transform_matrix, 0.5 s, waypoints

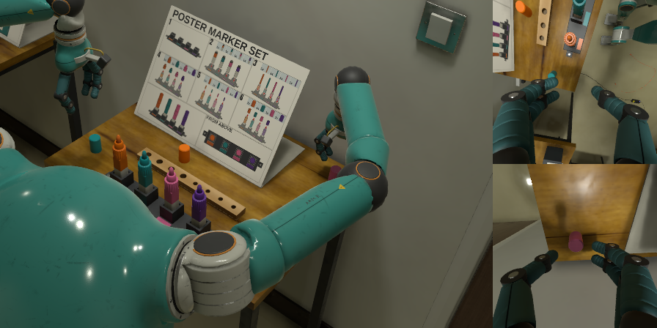R 690 -235 73, 10 -1 -99, 17 99 0, 50, tips 0 -34 145, 12 33 146, -12 33 147. L 391 268 234, 1 -1 -100, -100 -4 -1, 49, tips 0 34 145, 12 -33 147, -12 -32 147. Base. Camera -436 -502 1069, 67 30 -67, 47 -88 7
right matrix: -0.980 0.171 0.103 0.690 0.171 0.985 -0.013 -0.235 -0.103 0.005 -0.995 0.073; gripper: 0.050; thumb: 0.000 -0.034 0.145; index: 0.012 0.033 0.146; middle: -0.012 0.033 0.147
left matrix: 0.043 -0.999 0.010 0.391 -0.999 -0.043 -0.011 0.268 0.012 -0.009 -1.000 0.234; gripper: 0.049; thumb: 0.000 0.034 0.145; index: 0.012 -0.033 0.147; middle: -0.012 -0.032 0.147
base: 0.000 0.000 0.000

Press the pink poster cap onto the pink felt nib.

right matrix: -0.980 0.171 0.105 0.689 0.171 0.985 -0.005 -0.234 -0.104 0.013 -0.994 0.057; gripper: 0.041; thumb: 0.000 -0.029 0.145; index: 0.012 0.028 0.146; middle: -0.012 0.027 0.146
left matrix: 0.048 -0.999 0.007 0.390 -0.999 -0.048 -0.006 0.271 0.006 -0.007 -1.000 0.236; gripper: 0.050; index: 0.012 -0.033 0.146; middle: -0.012 -0.032 0.146
